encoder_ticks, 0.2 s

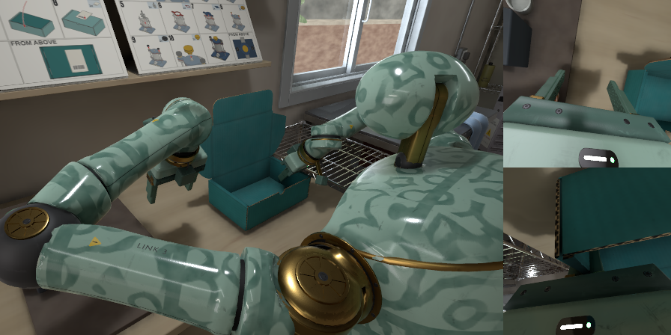R joints 129 46 -115 134 -146 86 -111, 521 -177 49, 59 0 -81, 0 100 0, 9. L joints 119 49 -83 120 119 -111 105, 531 195 136, 43 -1 -90, -3 -100 0, 80. Torso joints 195. Base. Camera -21 471 521, 64 -60 -47, -67 -74 5
3518,2576,740,3567,390,3028,781,9,3402,2606,1098,3414,3400,782,3246,80,195,0,0,2048

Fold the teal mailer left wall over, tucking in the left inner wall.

3517,2580,740,3569,389,3026,781,0,3403,2605,1098,3414,3400,782,3248,80,195,16,31,2046
